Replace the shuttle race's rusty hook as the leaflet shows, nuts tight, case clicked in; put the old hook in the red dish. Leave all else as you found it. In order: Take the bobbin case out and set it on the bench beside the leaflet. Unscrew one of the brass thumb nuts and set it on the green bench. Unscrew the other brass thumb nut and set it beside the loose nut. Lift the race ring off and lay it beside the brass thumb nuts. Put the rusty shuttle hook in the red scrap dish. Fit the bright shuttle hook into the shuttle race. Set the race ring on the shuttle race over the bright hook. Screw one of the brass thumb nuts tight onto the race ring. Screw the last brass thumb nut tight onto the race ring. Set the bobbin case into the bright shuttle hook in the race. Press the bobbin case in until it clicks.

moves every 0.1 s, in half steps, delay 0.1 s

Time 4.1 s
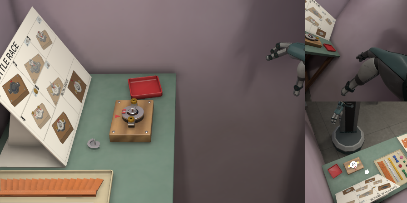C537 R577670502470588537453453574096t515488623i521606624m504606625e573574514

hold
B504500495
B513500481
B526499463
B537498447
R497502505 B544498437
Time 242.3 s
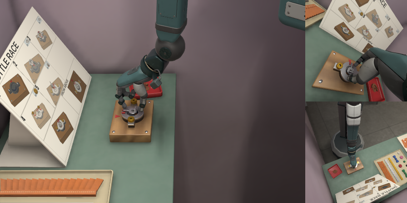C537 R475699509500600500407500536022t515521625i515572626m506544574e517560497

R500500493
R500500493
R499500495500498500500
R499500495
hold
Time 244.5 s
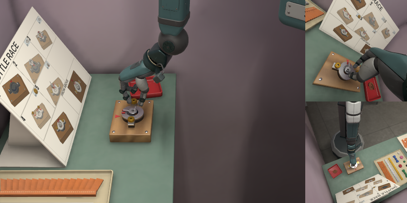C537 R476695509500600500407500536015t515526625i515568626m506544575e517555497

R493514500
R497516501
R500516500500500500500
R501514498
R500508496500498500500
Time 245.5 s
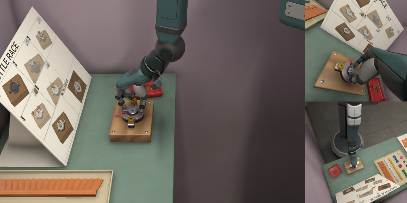C537 R475699508500600500406500535022t515522625i515573626m506544575e517560496

hold
R499498495i501499499
R499492495
R499484495t500506500i501493500
R502478497i501488500
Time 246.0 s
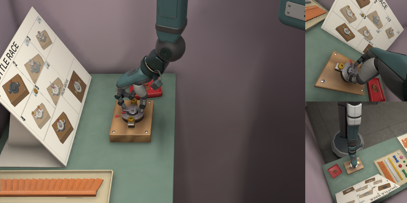C537 R475698507500600500406500535020t515522625i515572625m506544575e517558496

R506478501
R509486505500502500500t500505500i500494500
R509494508t500505500
R509498508500502500500t500502499i500498499m500500499
R509498505500502500500t500505498i501494498m500500497
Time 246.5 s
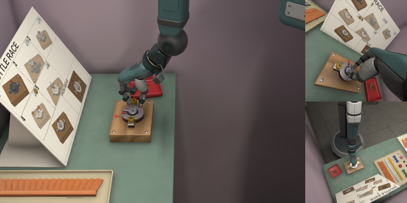C537 R477694508500600500407500536007t516531624i516561625m506544574e517555497

R507500504t500501500i500501500m499500500
Ri500502501m500500501
R499500502i499503501
hold
hold
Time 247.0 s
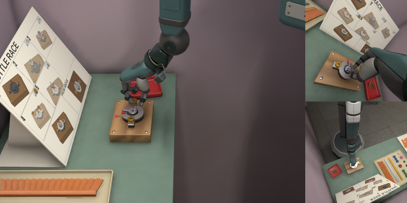C537 R478694509500600500407500536006t515532624i515562625m506544574e517555497

hold
R496500500t500490500i500511500
R490502501
R488506500
R488510500
R493514500
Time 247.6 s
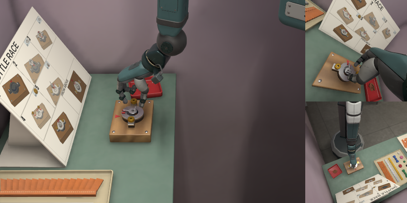C537 R475696509500600500407500536021t515522624i515572625m506544574e517556497

R498516499
R501514498
R499512497500498500500
R499508497
R500504496
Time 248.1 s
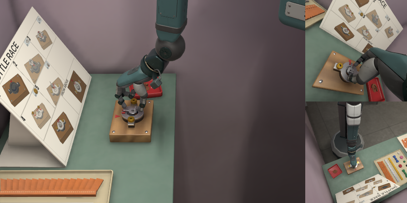C537 R475699508500600500407500536021t515522624i515572625m506544574e517559496

R501500494
R500500493
R499500495500498500500
R500500493
hold
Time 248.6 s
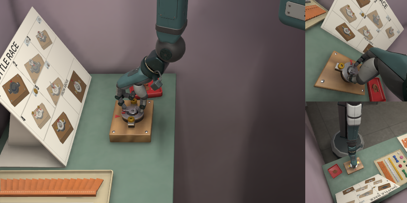C537 R475699507500600500406500535022t515522624i514574625m506544574e517560496

R499498495i501498500
R499492495
R499484495t500506500i501493500
R502478497t500505500i501488500
R503478502t500505500i500495500
R508484507500502500500t500504500i500494500
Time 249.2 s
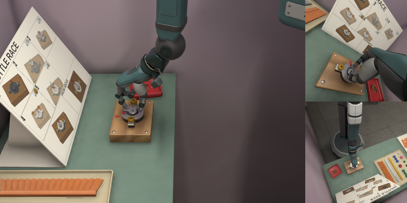C537 R476696507500600500406500535014t515526624i515566626m506544574e517556496

R509492508t500504500
R510498506500502500500t500504500
R510500506500502500500t500503499i501496499m500500499
Rt500505499i501494499m500500497
Rt500501500i499500500m499500500
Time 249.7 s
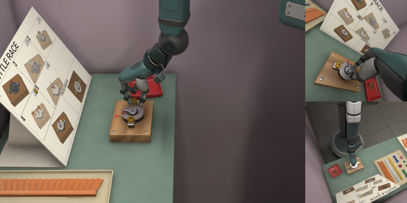C537 R478694509500600500407500536006t516531624i516561625m506544574e517554497

Ri499502500m500500501
hold
Rt500494500i500507500
R496500500t500489500i500511500
R491502499
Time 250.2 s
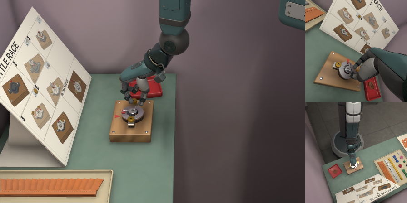C537 R478694509500600500407500536010t515529624i515564625m507544574e517555497

R488502500
R490504501
R491508499
R494510499500498500500
R496512500
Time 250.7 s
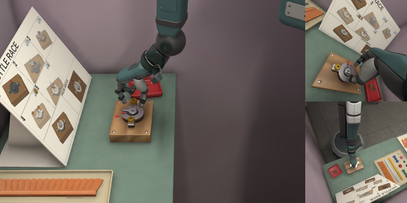C537 R475696509500600500407500536022t515521624i516572625m507544574e517556497

R499512502
R500512500
R501512498
R500508496
R500502496
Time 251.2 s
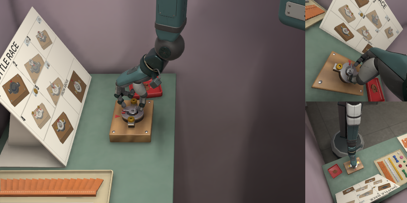C537 R475699508500600500407500536022t515521624i516572625m507544574e517560496

R500500496
R500500496500498500500
R500500493
hold
hold
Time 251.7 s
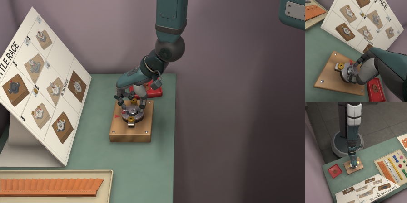C537 R475699508500600500406500535022t515521624i514573625m507544574e517559496

R499500495
hold
Ri501499501
hold
R498500499
R499500502
R500498504500500500500
R500498504i501498499
R499498502i500499499
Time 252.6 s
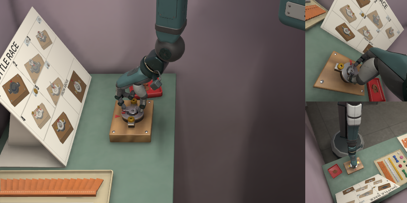C537 R475699508500600500406500535022t515521624i515572626m507544574e517559496

R499498497
R500498496
R501500494i500501500
R501500494
R500500496
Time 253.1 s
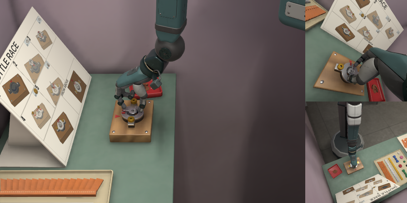C537 R475699507500600500406500535022t515521624i516572625m507544574e517559496

R499500497
hold
hold
hold
R500492500
R500482500t500506500i500495500
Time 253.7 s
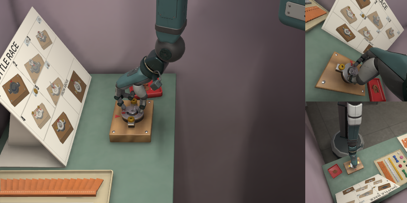C537 R475698507500600500406500535022t515521624i516572625m507544574e517559495

R503478502t500501500i500499500
R507482504t500505499i500496499m500500498
R509488505t500504500i500496500m499500500
R510496506500502500500t500504500i500497500
R512500507i499498501m500500501
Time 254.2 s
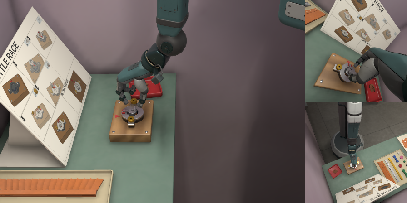C537 R476694508500600500407500535014t516527624i516567625m506544574e517555496

R510500506498502499500t499503500i499496500
Rt500503500
R503500502500500500500t499504500i500496500
R502500501t500501500i500497500
Rt500504499i501495499m500500497
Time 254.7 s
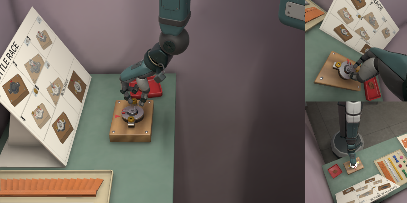C537 R478694509500600500407500536008t515531624i515563626m506544574e517554497

Rt500501500i500498500m499500500
R498504496t500498500i500501500m500500501
R495510492500498500500t500501500i500498500m500500501
R496514488t500500501i500501500m500500501
R497516489500498500500
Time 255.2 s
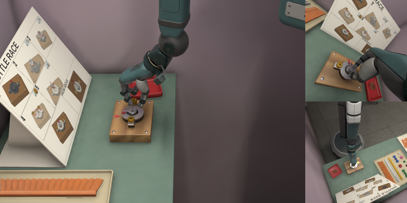C537 R477696507500600500406500535005t515532624i516560625m506544574e517556496

R498518492500498500500
R499516497
R503516499
R504516500
R505520499
